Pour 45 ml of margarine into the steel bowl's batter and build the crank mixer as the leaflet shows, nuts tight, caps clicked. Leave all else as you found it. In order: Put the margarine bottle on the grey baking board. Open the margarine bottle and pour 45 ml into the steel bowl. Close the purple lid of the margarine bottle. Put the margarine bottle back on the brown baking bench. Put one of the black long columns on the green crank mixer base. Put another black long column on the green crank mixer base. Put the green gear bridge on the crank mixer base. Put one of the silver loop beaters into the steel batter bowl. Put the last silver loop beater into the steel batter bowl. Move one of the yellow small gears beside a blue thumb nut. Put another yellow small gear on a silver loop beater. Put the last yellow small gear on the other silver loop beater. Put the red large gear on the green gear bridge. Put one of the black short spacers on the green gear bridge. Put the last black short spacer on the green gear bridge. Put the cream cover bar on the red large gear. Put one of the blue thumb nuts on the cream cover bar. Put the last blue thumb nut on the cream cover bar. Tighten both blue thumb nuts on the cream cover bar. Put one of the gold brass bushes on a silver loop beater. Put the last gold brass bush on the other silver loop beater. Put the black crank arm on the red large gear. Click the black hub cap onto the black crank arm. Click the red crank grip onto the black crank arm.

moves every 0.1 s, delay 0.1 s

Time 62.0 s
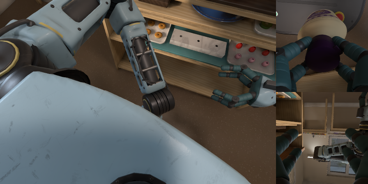C569 R566594294415533542457504410073t518455631i519544631m481544631r481455631e618567195 L510639270492600494415497552028t519522630i519478630m481483629r481517629e483553335 E535569

Li502531485m502521491r502479491
Li502531485m502521491r502479491
Li502531485m502521491r502479491
L499498500500500500500i502531485m502521491r502479491
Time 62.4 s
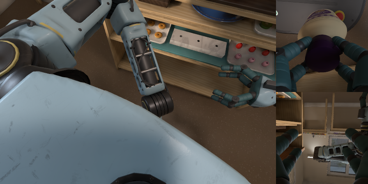C569 R566594294415533542457504410073t518455631i519544631m481544631r481455631e618567195 L510639270493600495415497552028t519522630i519478630m481483629r481517629e483553335 E535569

L500493501501500498500i502531485m502521491r502479491
L500488501503500496500i502531485m502521491r502479491
L500485501504500495500i502531485m502521491r502479491
L500485502504499495500t498480492i502531485m502521491r502479491
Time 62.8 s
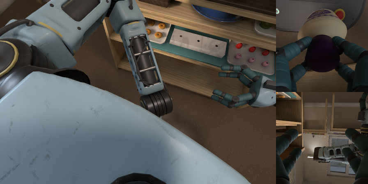C569 R566594294415533542457504410073t518455631i519544631m481544631r481455631e618567195 L510636271497600498415498552028t519522630i519478630m481483629r481517629e483551336 E535569

L500489501502499496500i502531485m502521491r502479491
L500493500501500498500t499481493i502531485m502521491r502479491
L500497500i502531484m503521490r503480491
Li502531484m503521490r503480491
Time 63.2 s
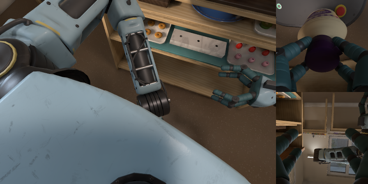C569 R566594294415533542457504410073t518455631i519544631m481544631r481455631e618567195 L510633271500600500414500552028t519522630i519478630m481483629r481517629e483549336 E535569

Li502531484m503521490r503480491
Li502531485m503521491r503479491
Li502531485m503521491r503480491
Li502531485m503521491r503480491
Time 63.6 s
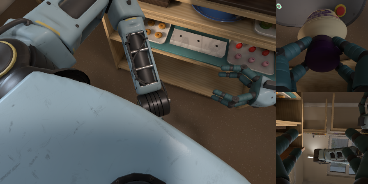C569 R566594294415533542457504410073t518455631i519544631m481544631r481455631e618567195 L510633271500600500414500552028t519522630i519478630m481483629r481517629e483549336 E535569

L499500500i503531485m503521491r503480492
Li503531485m503521491r503480492
Li503531484m503521491r503480491
Li503531484m503520491r503479491
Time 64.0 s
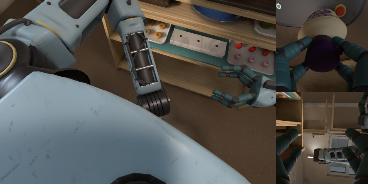C569 R566594294415533542457504410073t518455631i519544631m481544631r481455631e618567195 L510634271500600500414500552028t519522630i519478630m481483629r481517629e483549336 E535569

Li503531484m503520491r503479491
Li503531484m503520491r503479491
R500500499 L502496505500497500500i503531484m503520491r503479491
R501500498500501500500 L506492514500493500500i503531484m503520491r503479491
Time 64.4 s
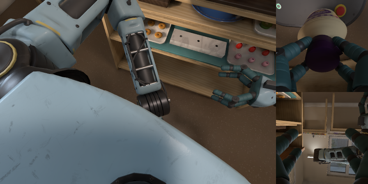C569 R566595294415533542457504410073t518455631i519544631m481544631r481455631e618567195 L510633271500600500414500551028t519522630i519478630m481483629r481517629e482549336 E535569

R501501496 L509488524500488500500i503531484m503520491r503479491
R502501495500501500500 L511486529500486500500i503531484m503520491r503480491
R502501495500502500500 L512485531500485500500i503531484m503520491r503480491e476484507
R503502495 L513485530500484500500i503531484m503520491r503480491
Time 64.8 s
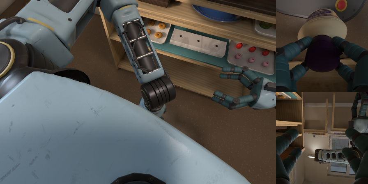C569 R567595292416533543455504411073t518455631i519544631m481544631r481455631e617566193 L514629281500600500407500537028t519522630i519478630m481483629r481517629e474545339 E535569

R503502494500502500500 L513484528500483500500i503531484m503520491r503480491
R503502494 L513483524500482500500t499480492i503531484m503520491r503480491
R503502493499502500500 L512483520500481500500i503531484m503520491r503480491
R504502493499502500500 L512482515500480500500i503531484m503520491r503480491
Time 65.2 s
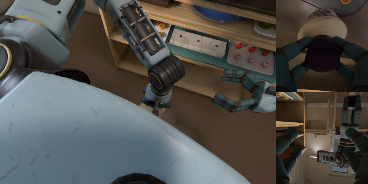C569 R569596290417533545453504412073t518455631i519544631m481544631r481455631e617565190 L519624290500600499401500515028t519522630i519478630m481483629r481517629e468541340 E535569

R504502492500503500500 L512482512500479500500i503531484m503520491r503480491
R504503492 L512481510500479500500i503531484m503520491r503480491
R505503492500503500500 L512481509500479500500i503531484m503520492r503480492
R505503492499503500500 L512481508500479499500i503531484m503520492r503480492
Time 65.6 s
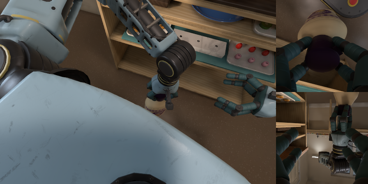C569 R571597287419533548450503414073t518455631i519544631m481544631r481455631e617564186 L524617295500600499401500486028t519522630i519478630m481483629r481517629e467539340 E535569

R505503491 L512481508501479499500i503531484m503520492r503480492
R505503491499502500500 L512482508501479500500i503531484m503520491r503480491e503490498
R505503491500503500500 L512481508500479500500i503531484m503520491r503480491e502490498
R505503491500503500500 L512481508500479500500i503531484m503520491r503480491e502491498
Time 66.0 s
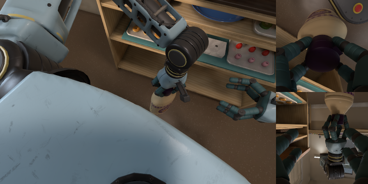C569 R573599285420533550447502415073t518455631i519544631m481544631r481455631e616561183 L528611297500600500407500463028t519522630i519478630m481483629r481517629e468536339 E535569

R505503491500503500500 L511481508500479500500i503531484m503520492r503480492e502492498
R505503491499503500500 L511481508500479500500i503531484m503520492r504480492e503493498
R505503491499503500500 L512482508500479499500i503531484m504520492r504480492e504492497
R505503491 L512482506500479499500i503531484m504520491r504480492
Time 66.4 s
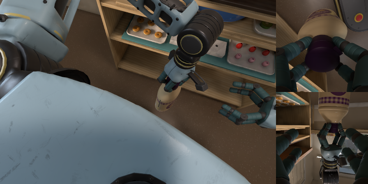C569 R575600281422533554444502417073t518455631i519544631m481544631r481455631e615558179 L533604301500600500422500437028t519522630i519478630m481483630r481517630e468533339 E535569

R505503491500503500500 L513483504500479500500i503531484m504520491r504480492
R505503491500503500500 L513484501500479500500i503531484m504520491r504480492
R505503491500503500500 L513485498500479501500i503531484m504520491r504480492
R505503491500503500500 L513486495501479501500i503531484m504520491r504480492
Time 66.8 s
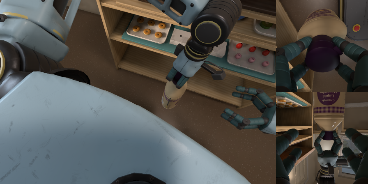C569 R578601278424533556441502419073t518455631i519544631m481544631r481455631e614555176 L538598301499600500441499419028t519522630i519478630m481483630r481517630e472530337 E535569

R505503491499503500500 L514487493500479501500i503531484m504520491r504480492
R505503490 L515488491500479501500i503531484m504520491r504480492
R505503491499502500500 L514488491500479501500i503531484m504520492r504480492
R505503491500503500500 L514488491500479501500i503531484m504520492r504480492
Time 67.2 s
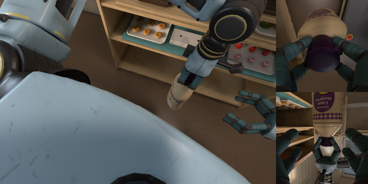C569 R580602276426534558439501421073t518455631i519544631m481544631r481455631e613552174 L543595299497600499461498408028t519522630i519478630m481483630r481517630e478528335 E535569

R505503492500503500500 L514487491500479501500i503531484m504520492r504480492e516490490
R504502492500503499500 L515487491500479501500i504531484m504519491r504480492
R504502492 L515488491501479501500i504531484m504520491r504480492
R504502493500502500500 L514488491501479501500i504531484m504520491r504480492
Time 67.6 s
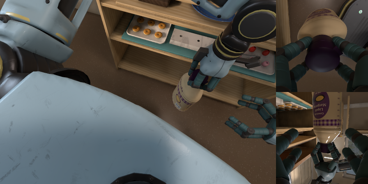C569 R582603273428534561436501423073t518455631i519544631m481544631r481455631e612549172 L548591295495600499487498401028t519522630i519478630m481483630r481517630e484525331 E535569

R503502493500502500500 L514488491500479501500i504531484m504519491r504480492
R503502493499502500500 L514488490500479501500i504531484m504519492r504480492
R503502494499502500500 L514488491500479501500i504531484m504519492r504480492
R503502494 L514488491500479501500i504531484m504519492r504480492
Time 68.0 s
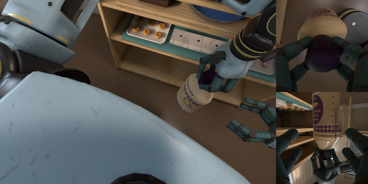C569 R583604270430534562434500425073t518455631i519544631m481544631r481455631e611547170 L554587292494600498514499401028t519522630i519478630m481483630r481517630e489523328 E535569

R502501495500502500500 L514488491500479501500i504531484m504519492r504480492
R502501495 L514488490500479501500i504531484m504519492r504480492
R502501496500502500500 L514488491501479501500i504531484m504519492r504480492
R502501496 L514488491501479501500i504531484m504519492r504480492e512491486
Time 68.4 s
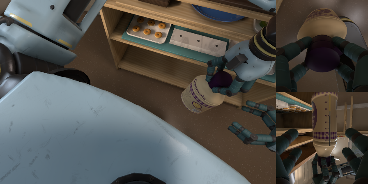C569 R584605269431534564432500426073t518455631i519544631m481544631r481455631e611546169 L559583289492600496539499408028t519522630i519478630m481483630r481517630e494521323 E535569

R501501496 L513488492501481500500t498480492i504531484m504519492r504480492
R501501496500501500500 L510490493500484500500i504531484m504519492r504480492
L507493495500489500500i504531483m504519491r504480491
Lt499480492i504531484m504520491r504481492
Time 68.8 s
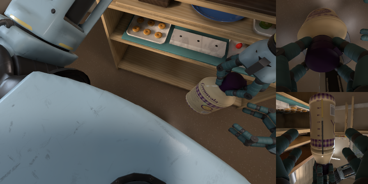C569 R585606268432534565431500427073t518455631i519544631m481544631r481455631e610545169 L564580287492600495557500418028t518522630i519478630m481483630r481517630e497519320 E535569

Li504531484m504520491r504481492
Li504531484m504520491r504481492
Li504531484m504520491r504481492
Li504531484m504520491r504481492
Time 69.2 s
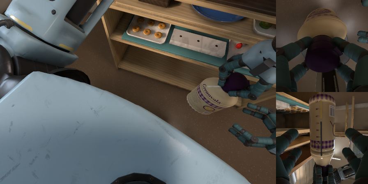C569 R585606268432534565431500427073t518455631i519544631m481544631r481455631e610545169 L564580286493600495559500419028t518522630i519478630m481483630r481517630e498519319 E535569

Li504531484m504520491r504481492
Li504531484m504520491r504481492
L498498500i504531484m504520491r504481492
Li504531484m504520491r504481492
Li504531484m504520491r504481492
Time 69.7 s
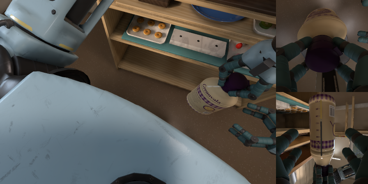C569 R585606268432534565431500427073t518455631i519544631m481544631r481455631e610545169 L564580286493600495559500419028t518522630i519478630m481483630r481517630e498519319 E535569

Li504531484m504520491r504481492
L499498500i504531484m504520491r504481492
Li504531484m504520491r504481492
Li504531484m504520491r504481492
Rt500497501i500503500m500504501r500497501 Li504531484m504519492r504481492
Rt500490501i500510501m500511501r500490501 Li504531484m504519492r504481492
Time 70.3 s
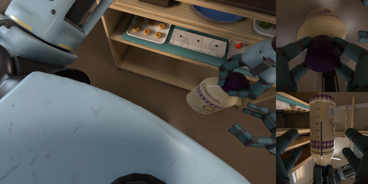C569 R585606268432534565431500427074t518454631i519545631m481545631r481455631e610545169 L564580287493600495559500419028t518522630i519478630m481483630r481517630e497519319 E535569

Rt500485501i500517501m500517501r500483501 Li504531484m504520491r504481492
Rt500485500i500518500m500518500r500483500 Li504531484m504520491r504481492
Rt500488499i500513499m500512499r500488499 Li504531484m504520492r504481492
Li504531484m504519492r504481492
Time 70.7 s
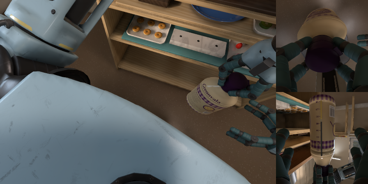C569 R585606268432534565431500427112t518435632i519565632m481564632r481436631e610545169 L564580287493600495559500419028t518522630i519478630m481483630r481517630e497519319 E535569

Rm500502499 Li504531484m504519492r504481492
Li504531484m504520491r504481492
Rr500499500 Li504531484m504520491r504481492
R499497500 L499497500i504531484m504520491r504481492
R499494500e500496500 L499494500i504531484m504520491r504481492e501495499
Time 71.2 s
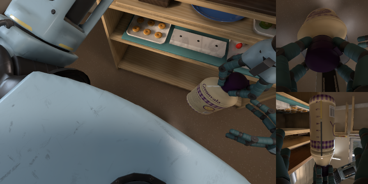C569 R585605268432534565431500427112t518434631i519566631m481566631r481434631e610545169 L564580287493600495559500419028t518522630i519478630m481483630r481517630e497519319 E535569

R499490500e500492500 L499489500i504531484m504520491r504481492e501491499
R499487499e500488500 L499485499i504531484m504520491r504481492e501486499
R499484499e500485500 L499482499i504531484m504520491r504481492e501484499
R499480499e500481501 L499479500i504531484m504520491r504481492e501480499
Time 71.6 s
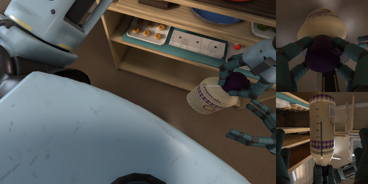C569 R582601265433534566430500429112t518434631i519566631m481566631r481434631e605542166 L561576285492600495557500418028t518522630i519478630m481483630r481517630e495516319 E535569

R499476500e500477501 L499475500i504531484m504520491r504481492e500477499
R499472500e500475500 L498472500i504531484m504520491r504481492e500475499
R499470500e499474499 L498470500i504531484m504519491r504481492e500475499
R499473500e500476499 L499472499i504531483m504520491r504481492e501476499
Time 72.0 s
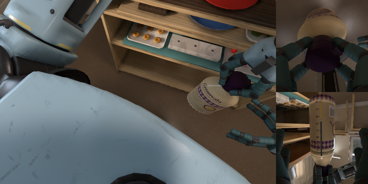C570 R588604268433534566430500429112t518434631i519566631m481566631r481434631e611544169 L567579288492600495557500418028t518522630i519478630m481483630r481517630e501519321 E535569

R499474500e500477500 L499473499i504531483m504519491r504481492e501476499
R499476500e500477500 L499475499i504531484m504519492r504481492e501477500
R499475500e500477500 L499475500i504531484m504519492r504481492e501476500
R499474500e500475500 L499473500i504531484m504519492r504481492e501475500
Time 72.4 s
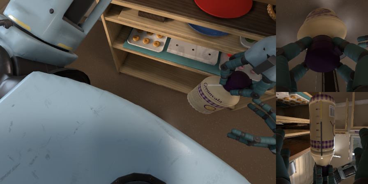C569 R581600267433534566430500429112t518434631i519566631m481566631r481434631e604541167 L560574286492600495557500418028t518522630i519478630m481483630r481517630e494516320 E535569

R499473500e500474501 L499472500i504531484m504519492r504481492e501474499
R499475499e500475501 L499473500i504531484m504519492r504481492e501475499
R499474499e500476500 L498473500i504531484m504519492r504481492e501475499
R499475500e500477500 L498474500i504531484m504519492r504481492e501476500
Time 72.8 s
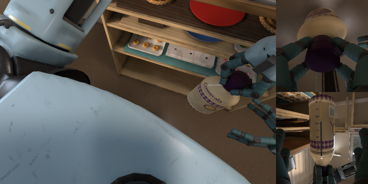C569 R580597265433534566430500429112t518434631i519566631m481566631r481434631e603539165 L559572284492600495557500418028t518522630i519478630m481483630r481517630e493513318 E535569

R499474500e500476501 L498473499i504531484m504519492r504481492e501475499
R499475500e500476501 L499474499i504531484m504519492r504481492e501476499
R499475500e500476500 L499474500i504531484m504519492r504481492e501476499
R499475500e500477500 L499475500i504531484m504519492r504481492e501476499
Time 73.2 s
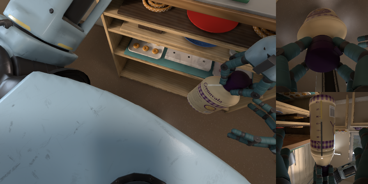C569 R583600268433534566430500429112t518434631i519566631m481566631r481434631e606540168 L562574287492600495557500418028t518522630i519478630m481483630r481517630e496515321 E535569

R499476500e500477500 L499475500i504531484m504519491r504481492e501476500
R499476499e501476501 L499475500i504531484m504519491r504481492e501476500
R499474499e500475500 L498473500i504531484m504519491r504481492e501475500
R498474500e500475500 L498473499i504531484m504519492r504481492e501474499
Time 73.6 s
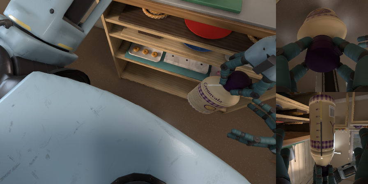C568 R584597268432534565431500428112t518434631i519566631m481566631r481434631e609539169 L563572287493600495558500419028t518522630i519478630m481483630r481517630e496513320 E535569

R498474500e500476500 L498473499i504531484m504519492r504481492e501475499
R498475500e501476501 L499474500i504531484m504519492r504481492e501476499
R499475500e500477501 L499475500i504531484m504519492r504481492e501476499
R499476500e500477500 L499475500i504531484m504519492r504481492e501476499
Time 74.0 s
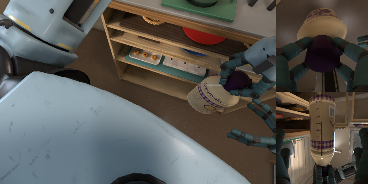C569 R582601267433534566430500428112t518434631i519566631m481566631r481434631e606543167 L561576286492600495558500418028t518522630i519478630m481483630r481517630e495517319 E535569

R499474499e500477500 L498473499i504531484m504519491r504481492e501476499
R499475499e500476500 L498473499i504531484m504519491r504481492e501476499
R499475499e500477500 L498475500i504531484m504519492r504481492e501477500
R499475500e501477501 L499475500t499479491i504531484m504519492r504481492e501476500
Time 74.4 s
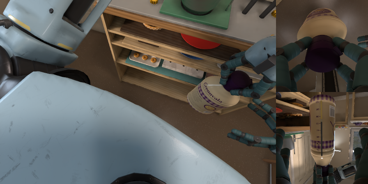C569 R585601267433534566430500428112t518434631i519566631m481566631r481434631e608542168 L564575287492600495557500418028t518522630i519478630m481483630r481517630e497516320 E535569

R499474500e501476501 L499474500i503531484m504519492r504481492e501475499
R498476500e501476501 L499474500i503531484m504519492r504481492e501475499
R498475500e500476500 L498473500i503531484m504519492r504481492e501475499
R498475500e500476500 L498473500i503531484m504519492r504481492e501476500
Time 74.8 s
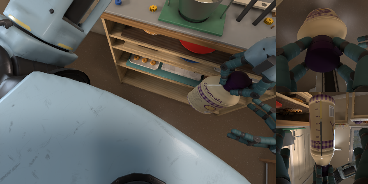C569 R583601266433534566430500429112t518434631i519566631m481566631r481434631e607541167 L562575285492600495557500418028t518522630i519478630m481483630r481517630e496515319 E535569

R499474500e500476500 L498473499i503531484m504519492r504481492e501475499
R499475499e500476501 L498475499i503531484m504519492r504481492e501476499
R499476499e500477500 L499475499i503531484m504519492r504481492e501477499
R498476499e500478500 L499476500i503531484m504519492r504481492e501477500
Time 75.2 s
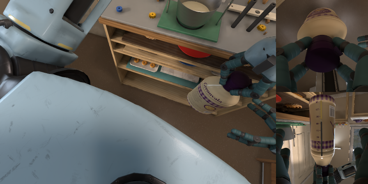C569 R579601268432534565430500428112t518434631i519566631m481566631r481434631e602542169 L558575287493600495558500418028t518522630i519478630m481483630r481517630e491516321 E535569

R498474500e500476500 L498473500i503531484m504519492r504481492e501475500
R498473500e501475501 L498473500i503531484m504519492r504481492e501474499
R499475500e501476501 L498473500i503531484m504519491r504481492e501475499
R499478500e501478501 L498477500i503531484m504519491r504481492e501477499
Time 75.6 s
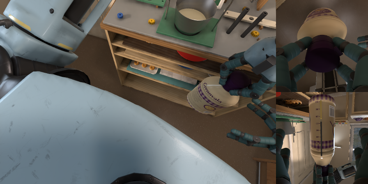C569 R586602266432534565431500428112t518434631i519566631m481566631r481434631e610542167 L565576285493600495558500418028t518522630i519478630m481483630r481517630e498516318 E535569

R499481500e501481502 L498480499i503531484m504519492r504481492e502479500
R498485499e501484502 L499484499i503531484m504519492r504481492e502483500
R498489499e501489501 L499488500i503531484m504519492r504481492e501488500
R498493499 L498493500i503531484m504519492r504481492
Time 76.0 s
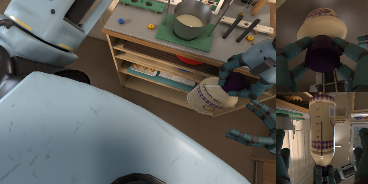C568 R583605268432534565431500428112t518434631i519566631m481566631r481434631e607544170 L562579287493600495558500419028t518522630i519478630m481483630r481517630e495519321 E535569

R499496500 Li503531484m504519492r504481492
Li503531484m504519491r504481492
Li503531484m504519491r504481492
Li503531484m504519492r504481492
Li503531484m504519492r504481492
Li503531484m504519492r504481492
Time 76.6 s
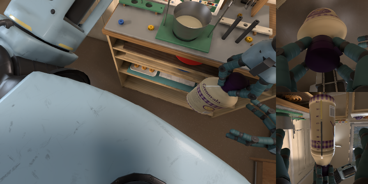C570 R584604265432534565431500428112t518434631i519566631m481566631r481434631e608544166 L563579284493600495558500418028t518522630i519478630m481483630r481517630e496518318 E535569

R498497499 L498495500i503531484m504519492r504481492
R498491499e500492501 L499489500i503531484m504519492r504481492e501491499
R498482500e500483501 L499481500i503531484m504519492r504481492e501482499
R498473500e500476500 L498473499i503531484m504519492r504481492e501475499
R498468500e500473499 L498468499i503531484m504519492r504481492e501473499
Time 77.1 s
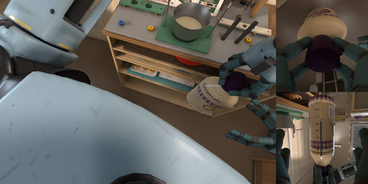C570 R584601265432534565430500428112t518434631i519566631m481566631r481434631e608540166 L563575284493600495558500418028t518522630i519478630m481483630r481517630e496514317 E535569

R499468499e499472499 L498467499i503531484m504519491r504481492e501473499
R499471499e500473500 L498470500i503531484m504519492r504481492e501474499
R499476500e501477501 L498475500i503531484m504519492r504481492e501476499
R498484500e502482503 L498483500i503531484m504519492r504481492e502480500
